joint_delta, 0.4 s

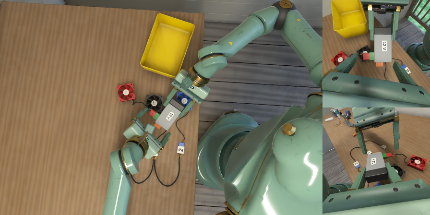R joints 71 32 -69 118 -114 58 -36, 421 60 103, -2 84 -55, 100 6 6, 52. L joints 111 63 -105 124 -83 55 -65, 436 140 104, 4 -64 -77, -98 13 -16, 101. Torso joints 235. Camera 402 140 1041, 6 -6 -100, -77 -63 -1

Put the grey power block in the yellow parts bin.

R494502502491523491462490 L494531492548435446694500
